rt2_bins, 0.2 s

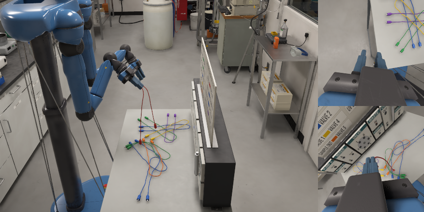R 390 -108 372, 69 -38 -61, -62 -74 -25, 1. L 410 353 222, 45 -21 -87, -42 -91 0, 28. Base. Camera 366 -1627 1094, 7 87 -49, 100 -9 -3

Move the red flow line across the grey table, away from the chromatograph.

0 123 98 150 84 122 111 255 128 128 128 128 128 128 180 128 128 128
